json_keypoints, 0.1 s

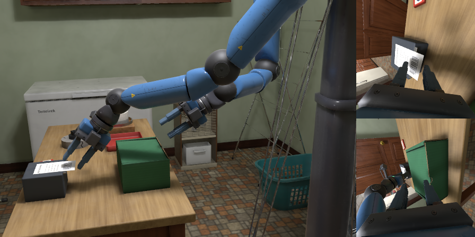R 451 35 1003, 86 15 -49, -49 -9 -87, 42. L 734 127 941, 63 12 -76, -75 -14 -65, 40. Base. Camera 457 1153 1351, -4 -96 -27, -100 4 -2
{"right": {"points": [348.1, 16.9, 1062.6, 466.0, 38.0, 1030.5, 435.7, 32.5, 976.3]}, "left": {"points": [657.5, 112.7, 1032.8, 711.1, 122.5, 921.8, 756.1, 131.0, 960.5]}, "base": [0.0, 0.0, 0.000]}

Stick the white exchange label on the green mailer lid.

{"right": {"points": [348.2, 16.9, 1062.5, 466.0, 38.0, 1030.4, 435.8, 32.6, 976.2]}, "left": {"points": [662.6, 113.8, 1026.5, 716.2, 123.6, 915.4, 761.3, 132.0, 954.1]}}
